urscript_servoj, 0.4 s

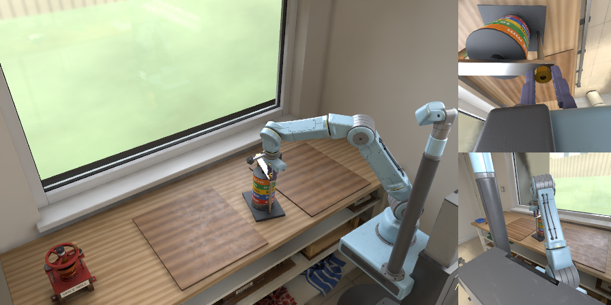R joints -51 30 -11 78 -20 87 110, 458 386 237, 0 0 -100, -100 9 0, 24. Torso joints 464. Base. Camera -533 1281 1241, 68 -47 -56, -57 -82 -1
servoj([-0.8875, 0.5247, -0.1884, 1.3545, -0.3421, 1.5133, 1.9147])
rq_move(169)
set_torso([0.464])
set_base([0.000, 0.000, 0.0000])

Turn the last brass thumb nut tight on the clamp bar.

servoj([-1.0059, 0.5202, -0.3850, 1.3956, -0.2329, 1.5072, 2.7241])
rq_move(255)
set_base([0.000, 0.000, 0.0002])
